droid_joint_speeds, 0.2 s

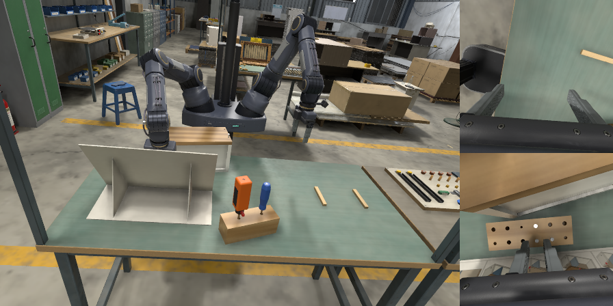R joints 13 63 17 57 -37 79 13, 573 -254 88, -26 0 -97, 0 100 0, 22. L joints -1 18 -18 108 -18 51 -83, 408 329 202, 0 0 -100, 98 19 0, 104. Torso joints 590. Base. Camera 1474 -74 682, -87 8 -49, 3 99 11

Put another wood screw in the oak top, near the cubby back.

[0.04, 0.17, -0.04, -0.04, -0.01, -0.15, -0.02, 0.80, 0.00, 0.00, 0.00, 0.00, 0.00, 0.00, 0.00, 0.06, 0.000, 0.000, 0.000, 0.00]
